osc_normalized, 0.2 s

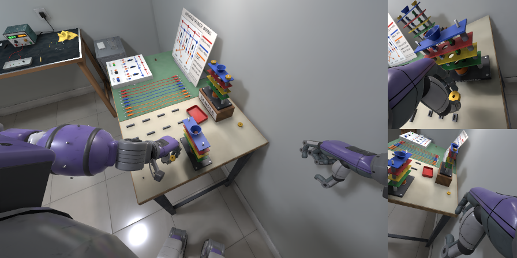R 327 -248 202, -7 16 -98, 91 42 0, 30, tips 16 16 107, 16 78 108, 6 44 74, -10 40 66. L 303 166 73, 0 0 -100, -95 31 0, 17, tips 15 -31 124, 23 -64 125, 6 -62 125, -10 -40 61. Base. Camera 93 20 605, 56 16 -82, 27 -96 0

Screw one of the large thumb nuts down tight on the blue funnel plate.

[0.000, 0.000, 0.000, 0.000, 0.000, 0.000, 0.37, 0.000, 0.000, 0.000, 0.000, 0.000, 0.000, 0.000, 0.000, 0.000, 0.000, 0.000, 0.000, 0.168, 0.076, 0.232, 0.000, -0.001, 0.072, 0.96, 0.000, 0.000, 0.000, 0.000, 0.000, 0.000, 0.000, 0.000, 0.000, 0.000, -0.003, -0.010, 0.000, 0.000, 0.000]
